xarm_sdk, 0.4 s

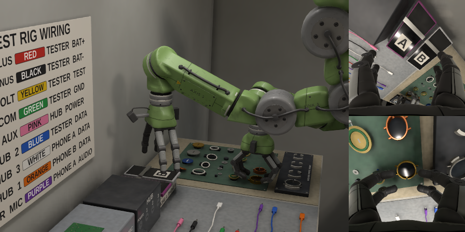R 297 83 818, 0 0 -100, -97 -22 0, 43, tips 18 -30 131, 18 29 130, -18 29 130, -18 -29 130. L 434 357 932, 1 0 -100, 88 -48 1, 126, tips 18 74 147, 18 -74 147, -18 -74 147, -18 74 147. Base. Camera -363 1279 1412, 61 -74 -29, -77 -64 2
right.set_servo_cartesian([297.1, 82.6, 818.5, -179.8, -0.1, -77.1])
right.set_gripper_position(289)
right.move_thumb(18.4, -29.6, 130.5)
right.move_index(18.4, 29.4, 130.4)
right.move_middle(-18.4, 29.3, 130.2)
right.move_ring(-18.4, -28.9, 130.1)
left.set_servo_cartesian([434.4, 357.4, 932.2, 179.6, 0.0, 61.3])
left.set_gripper_position(850)
left.move_thumb(18.4, 74.0, 146.6)
left.move_index(18.4, -74.1, 146.5)
left.move_middle(-18.4, -74.1, 146.5)
left.move_ring(-18.4, 74.1, 146.5)
base.move(0.0, 0.0, 0.0)

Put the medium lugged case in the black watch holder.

right.set_servo_cartesian([297.4, 82.8, 811.2, -179.8, 0.0, -77.0])
right.set_gripper_position(288)
right.move_thumb(18.4, -29.2, 130.8)
right.move_index(18.4, 29.7, 130.5)
right.move_middle(-18.4, 28.8, 130.3)
right.move_ring(-18.4, -28.4, 130.2)
left.set_servo_cartesian([434.4, 357.4, 932.3, 179.5, 0.0, 61.3])
